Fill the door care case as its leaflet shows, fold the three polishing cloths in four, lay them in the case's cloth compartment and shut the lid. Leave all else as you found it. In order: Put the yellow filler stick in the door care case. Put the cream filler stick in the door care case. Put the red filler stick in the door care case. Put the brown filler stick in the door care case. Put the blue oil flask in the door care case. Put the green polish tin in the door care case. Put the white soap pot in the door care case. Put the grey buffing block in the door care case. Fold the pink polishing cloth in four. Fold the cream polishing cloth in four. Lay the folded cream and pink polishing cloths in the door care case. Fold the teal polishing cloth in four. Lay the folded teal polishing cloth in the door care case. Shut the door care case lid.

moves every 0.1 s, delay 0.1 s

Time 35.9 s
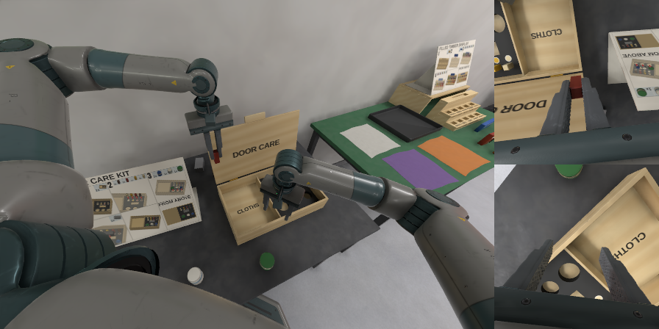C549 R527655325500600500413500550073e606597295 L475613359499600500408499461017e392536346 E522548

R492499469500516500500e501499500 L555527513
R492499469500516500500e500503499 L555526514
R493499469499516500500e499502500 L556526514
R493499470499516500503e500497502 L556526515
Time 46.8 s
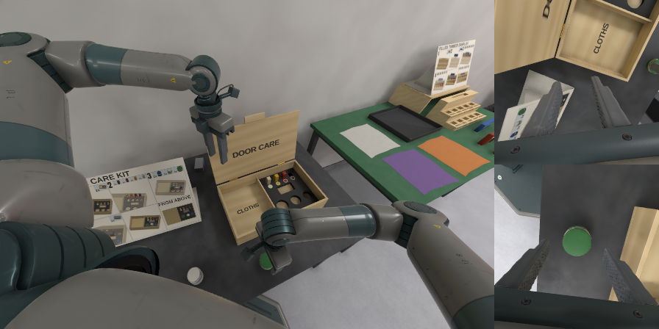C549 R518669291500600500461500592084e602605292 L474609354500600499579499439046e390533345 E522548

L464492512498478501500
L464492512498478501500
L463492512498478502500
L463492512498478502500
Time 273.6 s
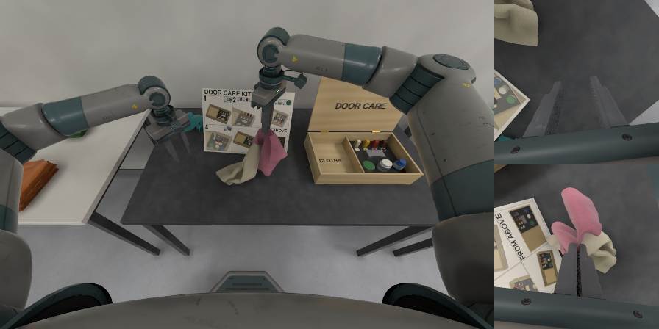C553 R517611371500600500443500418002e594548335 L437633362501600500436501423042e368565311 E500552

R507539471
R507539470500498500500
R507539470
R507539470499498501500
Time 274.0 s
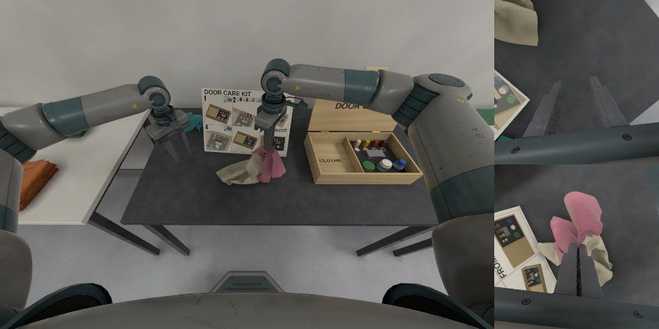C553 R519625363501600501444501417002e599556334 L437633362501600500436501423042e368565312 E500552

R507539471
R507539470499498500500
R507537470500498500500
R507536469500498500500
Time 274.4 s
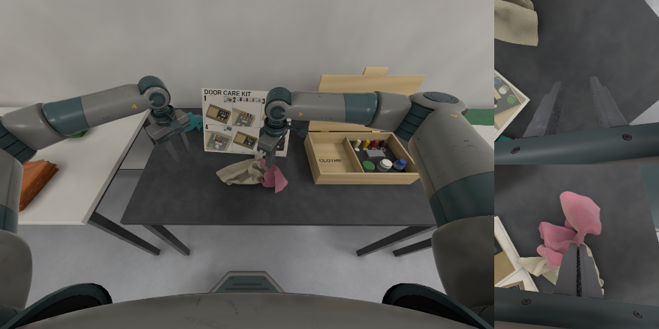C553 R522638353500600500446500416002e603565331 L437633362501600500436501423042e368565312 E500552

R506534468500498500500
R506531467500497500500
R507529466500497500500
R507527466500497500500
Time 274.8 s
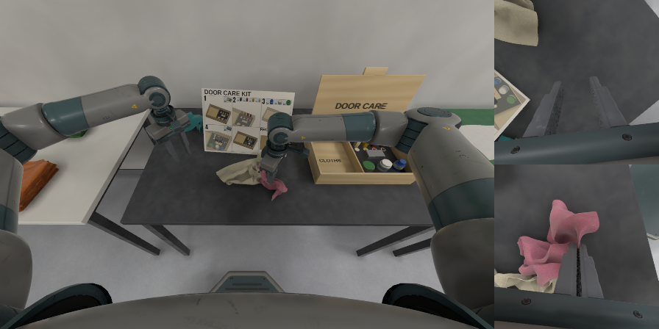C553 R524651343500600500448500415002e606572328 L437633362501600500436500423042e368565312 E500552

R507527466500497500500
R506527466500497500500
R506525468500497500500
R505523471
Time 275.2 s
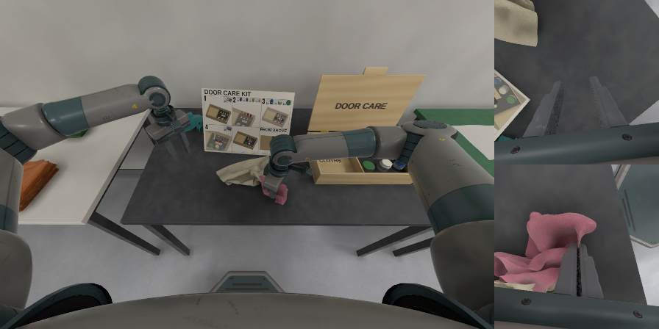C553 R526660332500600500451500413002e609579325 L437633362501600500436500423042e368565312 E500552

R504516478500498501500
R503510485
R502504493
hold
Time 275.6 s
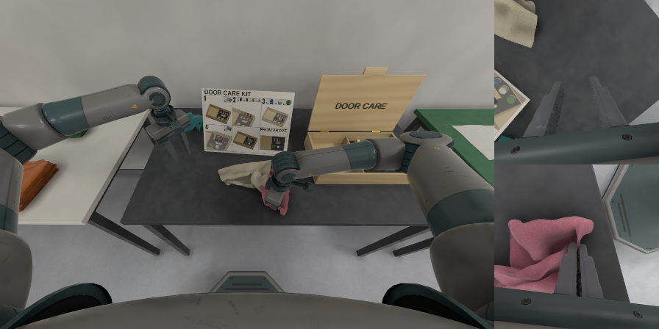C553 R527667324500600500453500412002e611584323 L437633362501600500436500423042e368565312 E500552

hold
hold
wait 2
R500500499500500499513
hold
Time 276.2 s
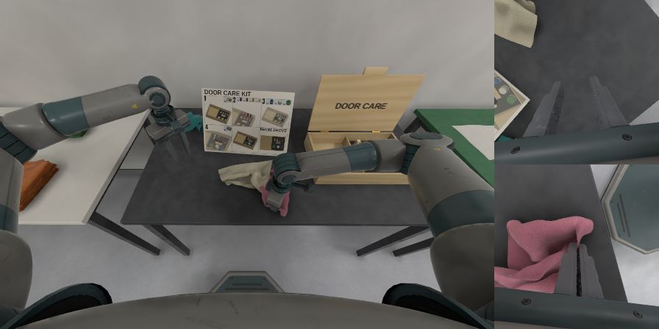C553 R527667323500600500453500412002e611585322 L437633362501600500436500423042e368565312 E500552

R500500499500500500515
R500500499500500500500
R500499499500501500509
R500494500500503500500
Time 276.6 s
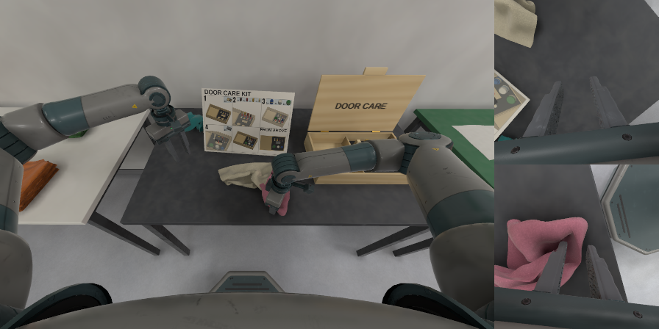C553 R527667323500600500453500412030e611585323 L437633362501600500436500423042e368565312 E500552

R500488501500505500500
R500477502500509500500
R500469503500513500500
R501466505500516500500
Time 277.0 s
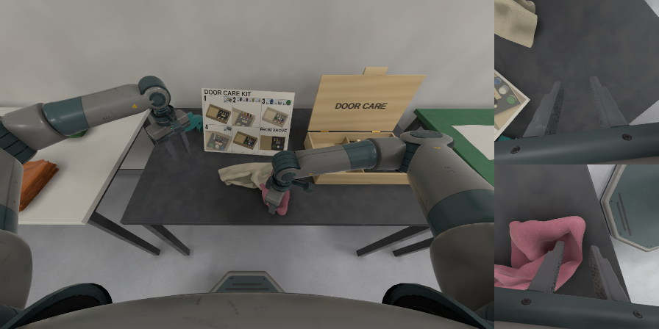C553 R527664324500600500448500414039e611583323 L437633362501600500436500423042e368565312 E500552

R502469508500518500500
R502478510499520500500
R503485513499522499500
R504491514499523499500
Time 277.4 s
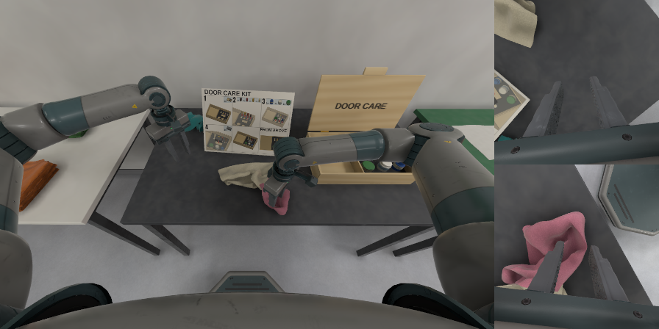C553 R527654326500600500432500427039e612578324 L437633362501600500436500423042e368565312 E500552

R504494515499523500500
R504496514499523500500e502496500
R504496515500523500500e502497500 Le502497502
R504495515500523500500
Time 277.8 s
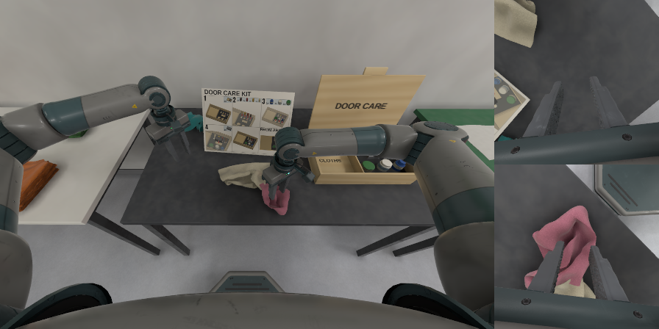C553 R528651331500600498415499448039e612578324 L437633362501600500436500423042e368565312 E500552

R504495515500524500500
R504495515499524500500
R504495515499523499500
R504495515499523499500
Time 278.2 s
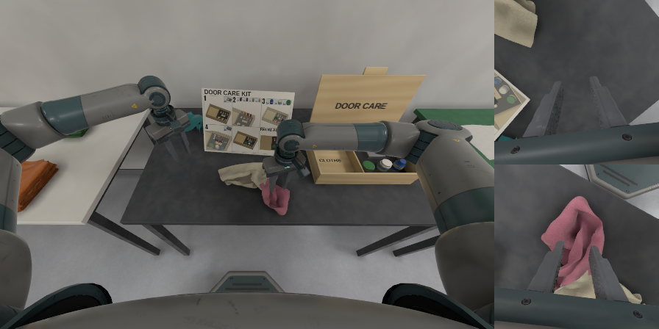C553 R530650337500600497404499474039e613577324 L437633362501600500436501423042e368564312 E500552

R504496515500523500500 L501499499
R503496515500523500500 L503500499500498500500
R504496514500522500500 L504501500500497500500
R503497509500516500500 L504501500500497500500
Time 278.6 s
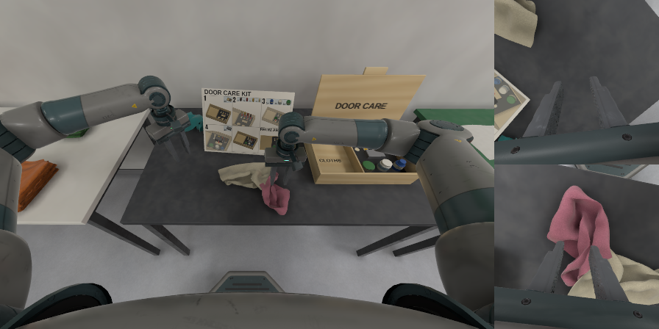C553 R531649342500600496400500501039e613577324 L437633362501600500436501423042e368564312 E500552

R502498505
R500498501500503500500
hold
R500499499
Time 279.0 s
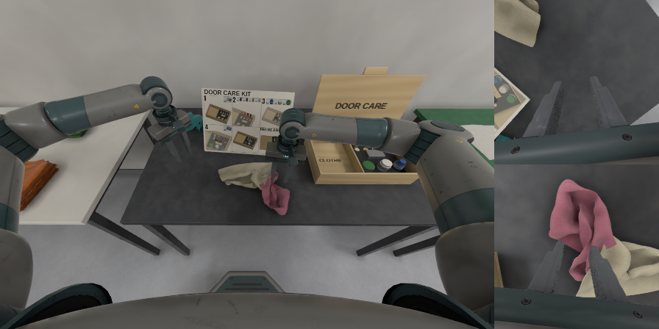C553 R532648345499600496401500515039e613577323 L438633363501600500438500421042e368565312 E500552

hold
R501499502500504500500 L504501499500497500500
R502497507500511500500 L510504500500492499500
R503496511499518500500 L516507502499487499500
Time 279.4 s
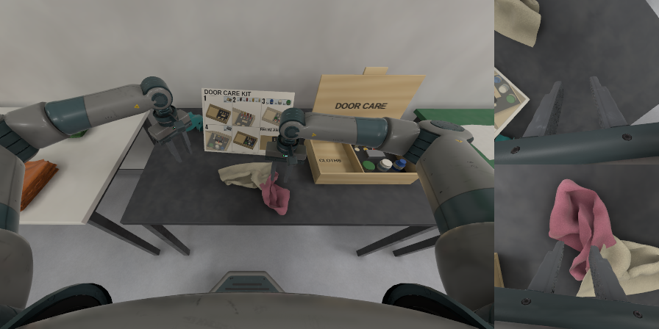C553 R532648346499600496402500517039e613577324 L438634363501600500440500420042e369565313 E500552

R503497514499522500500 L520509503499484498500
R502499515499523500500 L522510503499482498497
R500502515500524500500 L522511503500482498500
R498504514500524500500 L522511503500481498500
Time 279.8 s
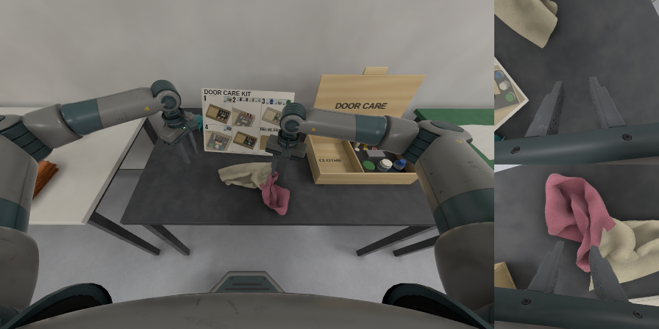C553 R532647350498600495409501541039e613577324 L445637364503600499456500410039e372567315 E500552

R497506514500523501500 L523511503500481498500
R496508514500523501500 L522511503499481498500
R496509514500523501500 L522511503499482498500
R496509514500523501500 L521512503500483498500
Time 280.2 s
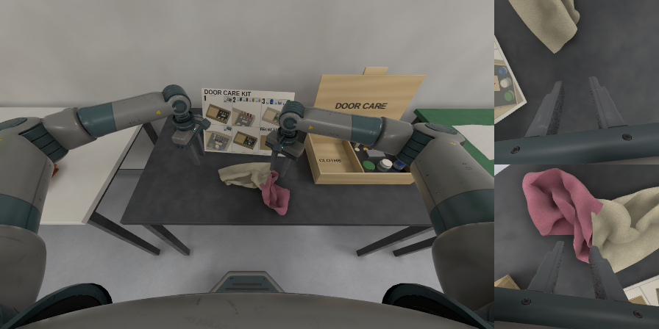C553 R531650356496600495424500565039e611579324 L452641365505600499477500403039e377571318 E500552

R495508515501523501500 L521513502500484498500
R496508515501524501500 L520514502500485499500
R496509514500524501500 L519516501500486499500
R496509514500523501500 L518517502501486499500
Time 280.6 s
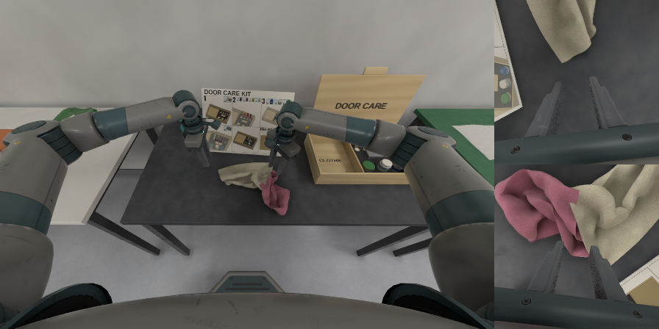C553 R529653361494600496445500583039e609582324 L459646366507600499496500400039e382575321 E500552

R496509514500523501500 L518517502501487499500
R495508515500523501500 L518517501501487498500
R495508515500523501500 L517517501500487499500
R495508515500523501500 L517517501500487499500
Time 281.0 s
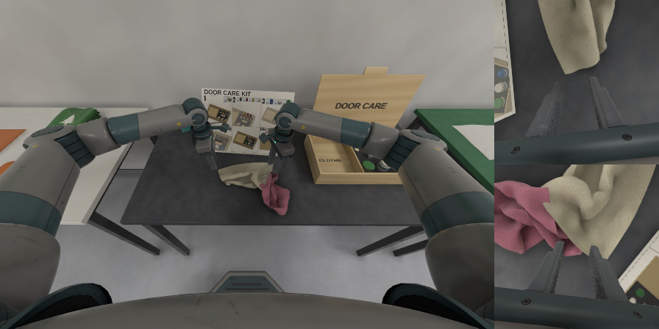C553 R528656366492600497470500595039e607585324 L465652367508600501512500401039e386580322 E500552

R496509514501524501500 L518517502501488499500
R496508514501523501500 L517516501501488499500
R496507513501521501500 L515514501501489499500
R497506510500517501500 L511511500500491499500
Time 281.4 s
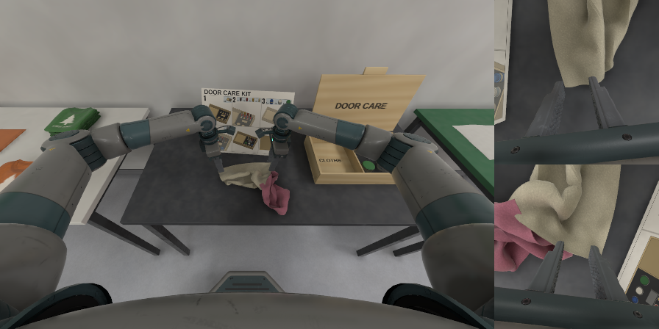C553 R526660371490600500497500600039e604588324 L471658368509600503526500403039e391584323 E500552

R498504506500511500500 L507507500
R499502503500506500500 L504503500
L502500500501499500500
R500499500
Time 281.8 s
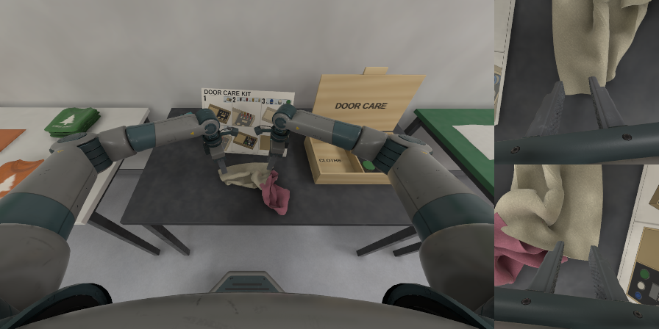C553 R526661374490600501510500600039e602589325 L473661368509600503532500405039e394587324 E500552

hold
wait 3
L499499499
hold
L499499499
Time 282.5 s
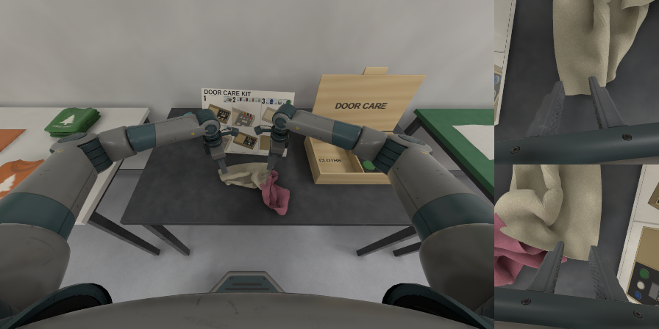C553 R526661374490600501510500599039e602589325 L473661368509599504532500405039e394587324 E500552

hold
hold
R500499499500499500500 L500499499500501500500
R500499499500497500500 L500500499500503500500
R500500500501492499500 L500500500500508500500
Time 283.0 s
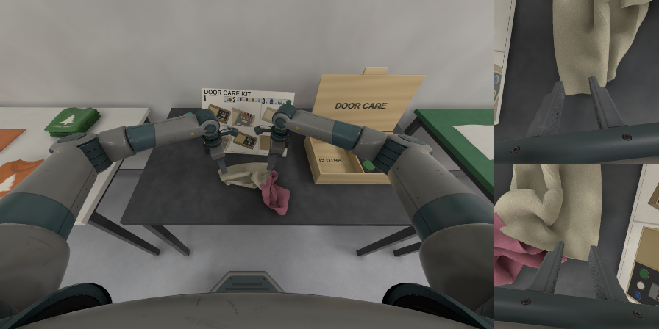C553 R526661374490600501509500600039e602589325 L473661368509599504532500405039e393587323 E500552

R500500501501487499500 L500500500500513501500
R500500502501482499500 L500500501500517501500
R500500502501479499500 L500500501501520502500
R500501502501477498500 L500500501501522502500
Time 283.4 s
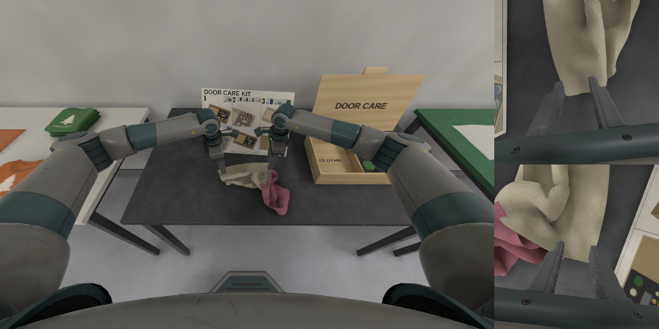C553 R526661375491600500494499600039e601589325 L473662369509600502517500401039e394586324 E500552

R500501502501477498500 L499500501501522502500
R500500502501477498500 L499501501500522502500
R500500502501477499500 L500501501500522501500
R500500503501476499500 L500500501501523501500
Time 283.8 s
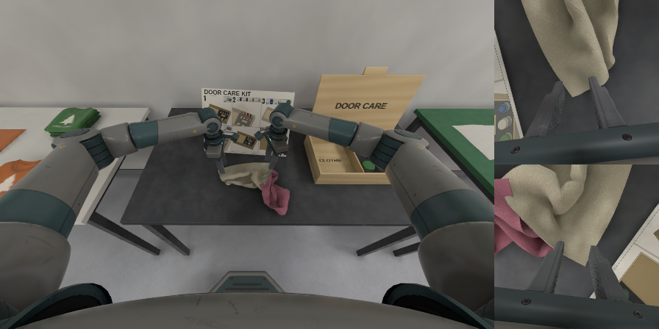C553 R526662376493600499467499594039e600587327 L473662370507600501491501400039e395585325 E500552

R500501502501476498500 L500500501501523502500
R500500502501477498500 L499500501501523502500
R500500502501477498500 L500501501501522502500
R500500503501477499500 L499501501501522502500
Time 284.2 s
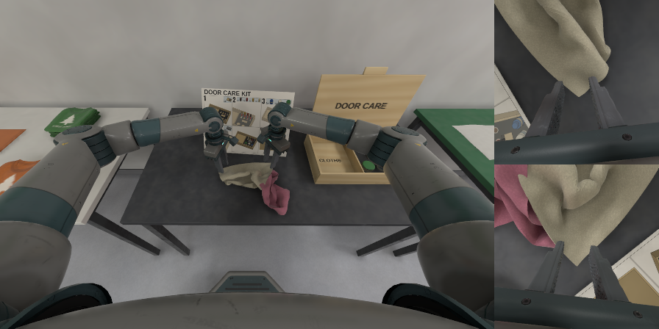C553 R526663377495600499442499581039e598585328 L473662370505600500464502407039e397583327 E500552

R500501503501477499500 L500500501500522502500
R500501503501477498500 L500500501500522502500
R500500503501477498500 L500500502501522502500
R500500502501477498500 L500500502501523502500
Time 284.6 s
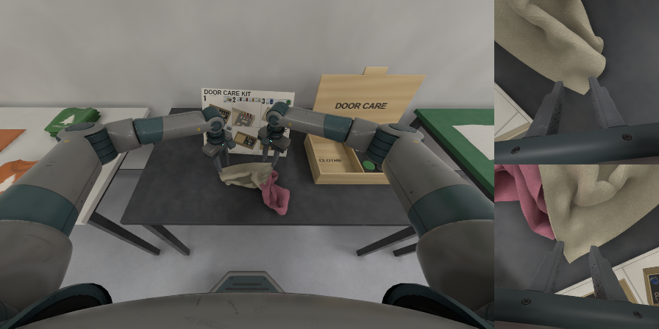C553 R526663378497600499422499562039e596584329 L473663371503600499441501419039e398582328 E500552

R500500502501477499500 L499501502501523502500
R500502502501477499500 L500503501500522501500
R499503502501477499500 L501505501500522501500
R498507502501477499500 L502507501500521501500
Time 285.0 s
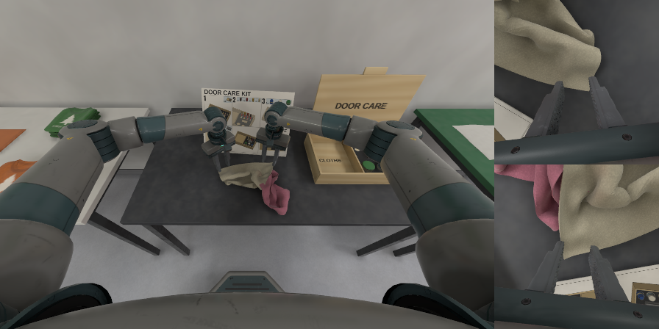C553 R526664379499600499408500539039e595582330 L473664372501600499422500438039e400581329 E500552

R498510502501478499500 L502510501501521500500
R498512501501480500500 L503511501501519500500
R498511500500482500500 L503511500501517500500
R498508499500487500500 L503507500500512500500
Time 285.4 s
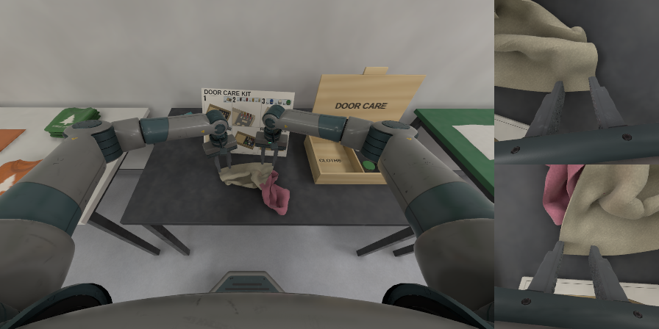C553 R525667380500600500401500514039e593583331 L473667373501600500409500459039e402581329 E500552

R499505500500492500500 L502504499500508500500
R499502500500496500500
hold
hold
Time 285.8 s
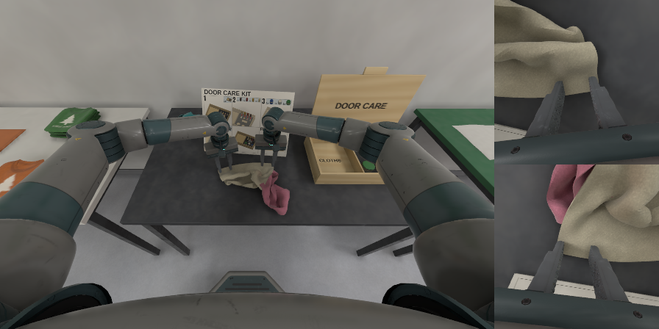C553 R524669380500600500400500504039e592584331 L474669373500600500406500467039e403582329 E500552

hold
L500500499
R500500499 L500501499
R500501499 L500502499
R500502499 L500503499
R500503499 L500503499
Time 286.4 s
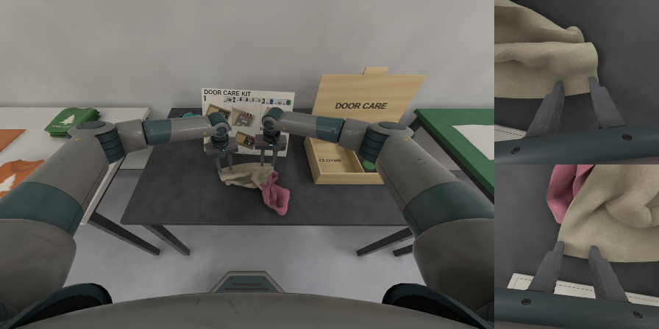C553 R524670380500600500400500504039e591584331 L474670373500600500406500467039e403582329 E500552

R500503499 L500503499
R500503499500500500494 L500504499500500500494
L501503499
R499503499500500500496 L501503500500500500490
